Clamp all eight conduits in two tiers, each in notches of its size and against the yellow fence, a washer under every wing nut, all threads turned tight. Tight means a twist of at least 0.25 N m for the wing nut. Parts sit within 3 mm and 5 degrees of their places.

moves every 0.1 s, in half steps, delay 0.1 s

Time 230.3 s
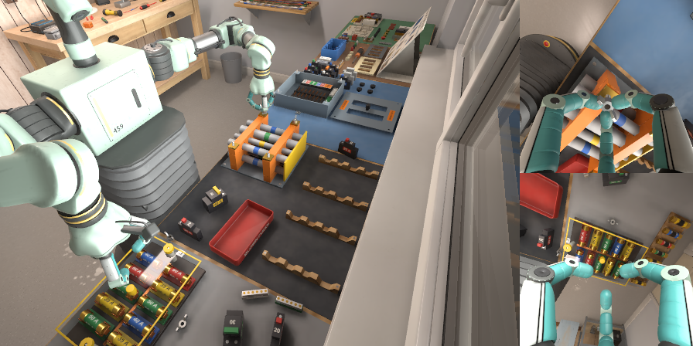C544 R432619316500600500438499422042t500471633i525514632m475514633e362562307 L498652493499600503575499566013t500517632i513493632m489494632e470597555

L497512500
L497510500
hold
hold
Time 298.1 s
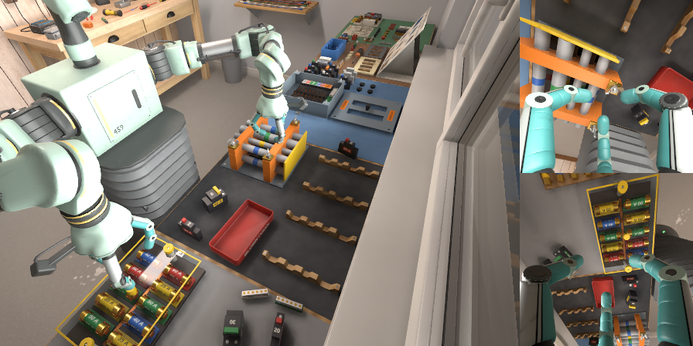C544 R433619316500600500464500593076t500454647i540523647m460523646e364572304 L507633434500600500541500409059t500536639i534480642m469479642e498583505

L553412601t500527505i521488503m477489503
L548420597m483491501
L535442570
hold
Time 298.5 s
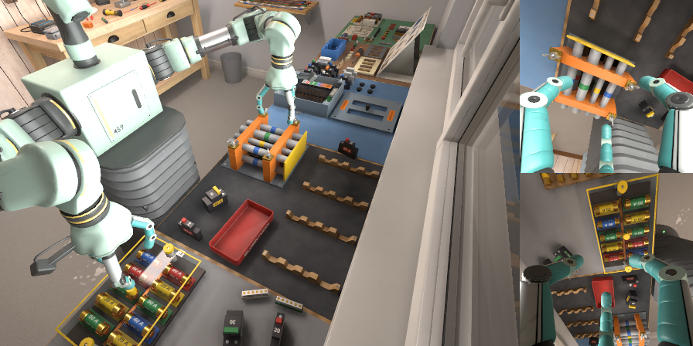C544 R433619316500600500464500593076t500454647i540523647m460523646e364572304 L515619449499600500541500409115t500565647i557467647m444467647e494575515

hold
hold
hold
hold
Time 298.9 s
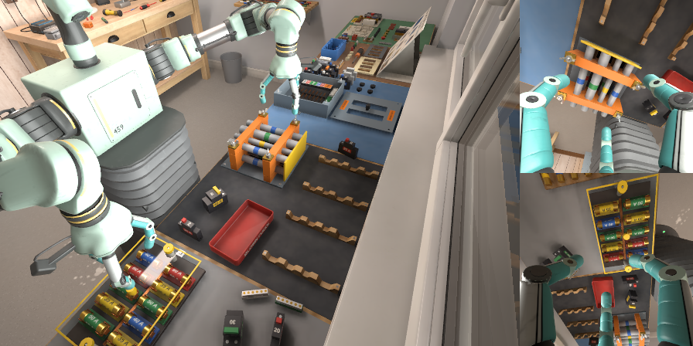C544 R433619316500600500464500593076t500454647i540523647m460523646e364572304 L517617452499600500541500409118t500567647i558467647m442466647e493575516

hold
hold
hold
L499498501
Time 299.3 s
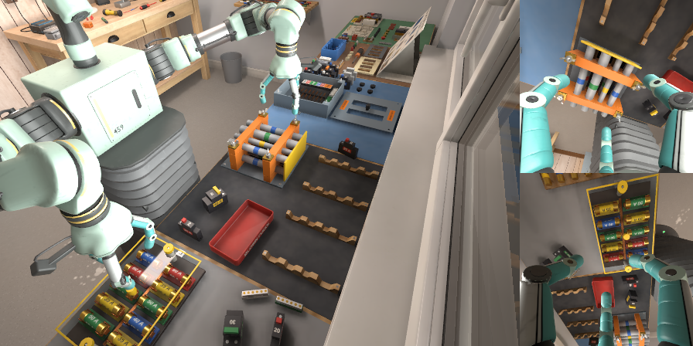C544 R433619316500600500464500593076t500454647i540523647m460523646e364572304 L516617452499600500541500409118t500567647i558467647m442466647e493575516

hold
hold
hold
hold
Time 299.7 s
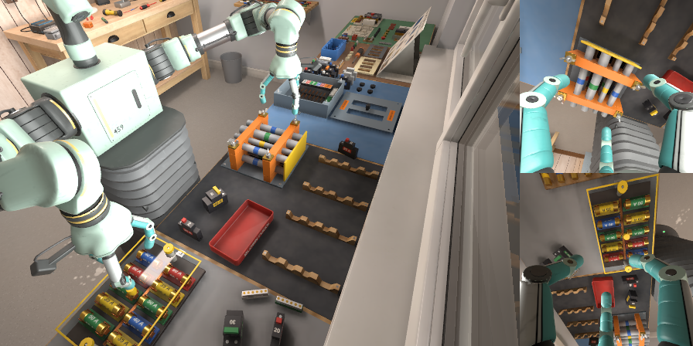C544 R433619316500600500464500593076t500454647i540523647m460523646e364572304 L517617452499600500541500409118t500567647i558467647m442466647e493575516

done
